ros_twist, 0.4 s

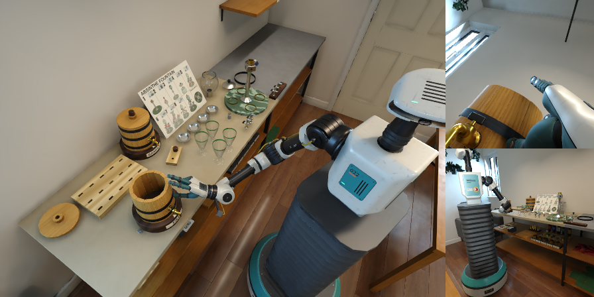R 479 -474 939, 80 -53 -27, 23 -16 96, 96, tips 15 29 126, 27 142 99, 4 154 102, -10 40 67, -22 39 60. Base. Camera 687 95 1857, -42 -53 -74, -80 60 3

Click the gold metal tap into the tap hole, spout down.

twist: {linear: {x: 0.002, y: -0.002, z: 0.009}, angular: {x: 0.00, y: 0.00, z: 0.00}}
gripper: {position: 0.090}
thumb: {thumb_x: 0.000, thumb_y: 0.000, thumb_z: 0.000}
index: {index_x: 0.000, index_y: 0.000, index_z: 0.000}
middle: {middle_x: 0.000, middle_y: 0.000, middle_z: 0.000}
ring: {ring_x: 0.000, ring_y: 0.000, ring_z: 0.000}
little: {little_x: 0.000, little_y: 0.000, little_z: 0.000}
cmd_vel: {linear: {x: 0.000, y: 0.000}, angular: {z: 0.000}}
